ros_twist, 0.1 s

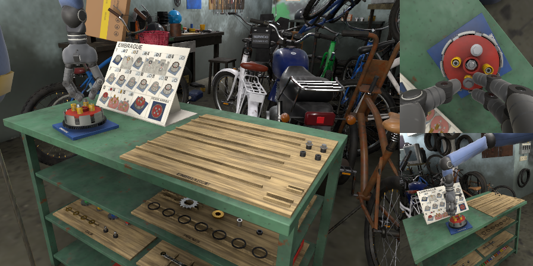R 775 157 117, 1 0 -100, -40 92 0, 18, tips 0 -21 176, 15 20 178, -15 20 178. Base. Camera -171 -511 403, 90 24 -37, 25 -97 0

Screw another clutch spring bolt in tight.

twist: {linear: {x: 0.012, y: 0.003, z: -0.002}, angular: {x: -0.01, y: 0.00, z: 1.87}}
gripper: {position: 0.018}
thumb: {thumb_x: 0.000, thumb_y: 0.000, thumb_z: 0.000}
index: {index_x: 0.000, index_y: 0.000, index_z: 0.000}
middle: {middle_x: 0.000, middle_y: 0.000, middle_z: 0.000}
cmd_vel: {linear: {x: 0.000, y: 0.000}, angular: {z: 0.00}}
